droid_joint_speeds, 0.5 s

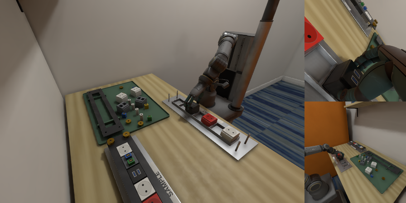R joints -9 -27 27 131 -21 42 44, 352 161 54, 9 -8 -99, 100 4 9, 47, tips 13 10 105, 18 69 105, 4 70 106. Torso joints 356. Base. Camera 790 554 453, -40 -73 -55, -87 50 -3

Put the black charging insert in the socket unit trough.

[0.00, 0.00, 0.03, 0.00, -0.02, 0.01, 0.02, 0.45, -0.003, -0.053, 0.010, 0.001, 0.033, 0.005, 0.000, 0.018, 0.003, 0.000, 0.000, 0.000, 0.000]
